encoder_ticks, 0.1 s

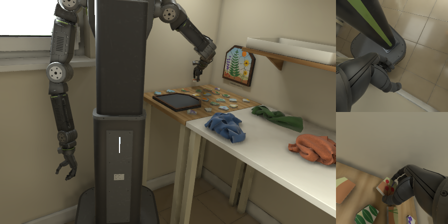R joints 21 51 -19 55 75 -42 -32, 525 -528 872, 0 -1 -100, 100 8 0, 30, tips 13 11 104, 13 69 105, 5 38 53, -9 35 47, -18 35 43. L joints -7 15 -105 26 -21 -13 35, -63 265 530, -8 60 -80, 6 80 60, 40, tips 13 -13 104, 18 -66 105, 3 -66 106, -10 -66 102, -23 -68 92. Torso joints 853. Base. Camera -1234 24 1335, 91 -19 -37, -18 -98 8
2288,2630,1834,2677,2897,1571,1689,30,13,11,104,13,69,105,5,38,53,-9,35,47,-18,35,43,1974,2221,855,2349,1808,1904,2446,40,13,-13,104,18,-66,105,3,-66,106,-10,-66,102,-23,-68,92,853,0,0,2048

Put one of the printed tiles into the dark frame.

2110,2704,1857,2921,2808,1621,1920,15,13,21,103,13,60,104,5,38,53,-9,35,47,-18,34,43,1974,2221,855,2349,1809,1905,2445,40,13,-13,104,18,-66,105,3,-66,106,-10,-66,102,-23,-67,92,853,0,0,2048
